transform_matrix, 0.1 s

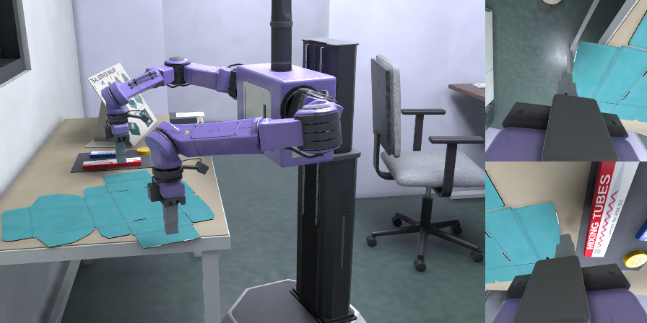R 491 -279 47, 0 0 -100, 2 -100 0, 0. L 481 308 47, 0 0 -100, 2 -100 0, 0. Base. Camera 758 1451 585, -35 -88 -31, -93 38 -2
right matrix: 1.000 0.018 -0.002 0.491 0.018 -1.000 0.001 -0.279 -0.002 -0.001 -1.000 0.047; gripper: 0.000
left matrix: 1.000 0.016 -0.004 0.481 0.016 -1.000 0.000 0.308 -0.004 0.000 -1.000 0.047; gripper: 0.000
base: 0.000 0.000 0.000

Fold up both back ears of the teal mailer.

right matrix: 1.000 0.018 -0.001 0.491 0.018 -1.000 0.001 -0.279 -0.001 -0.001 -1.000 0.036
left matrix: 1.000 0.017 -0.004 0.481 0.017 -1.000 0.001 0.308 -0.004 -0.001 -1.000 0.036
